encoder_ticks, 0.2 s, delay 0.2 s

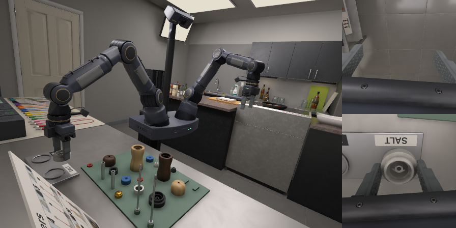R joints 63 30 -19 75 7 57 -4, 176 -700 953, 0 1 -100, 98 21 0, 54. L joints -14 24 1 84 -20 78 20, 483 167 1139, 0 0 -100, 0 100 0, 110. Torso joints 573. Base. Camera 837 -842 1291, -67 70 -25, 70 70 11
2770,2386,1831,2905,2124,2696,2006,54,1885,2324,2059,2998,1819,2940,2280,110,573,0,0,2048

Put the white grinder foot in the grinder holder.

2798,2432,1836,2830,2139,2720,1988,44,1886,2324,2059,2999,1819,2940,2279,110,573,0,0,2048
